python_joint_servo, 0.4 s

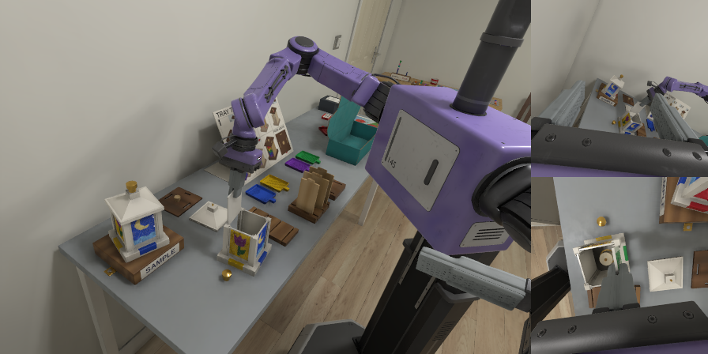R joints 113 47 62 111 -59 -75 -154, 491 -147 217, 11 14 -98, 81 -58 0, 3. L joints 135 119 72 117 122 70 -47, 424 392 477, 66 -74 -13, -66 -65 38, 94. Torso joints 820. Base. Camera 597 514 694, -22 -81 -53, -97 20 11
right.servo_j([1.970, 0.812, 1.076, 1.932, -1.027, -1.317, -2.689])
right.gripper.move(0.003)
left.servo_j([2.348, 2.081, 1.261, 2.048, 2.133, 1.229, -0.822])
left.gripper.move(0.094)
torso.move(0.820)
base.move(0.000, 0.000, 0.000)

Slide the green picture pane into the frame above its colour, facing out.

right.servo_j([1.874, 0.888, 1.060, 1.982, -1.210, -1.160, -2.727])
right.gripper.move(0.000)
left.servo_j([2.348, 2.080, 1.260, 2.046, 2.133, 1.229, -0.823])
base.move(0.000, 0.000, -0.001)
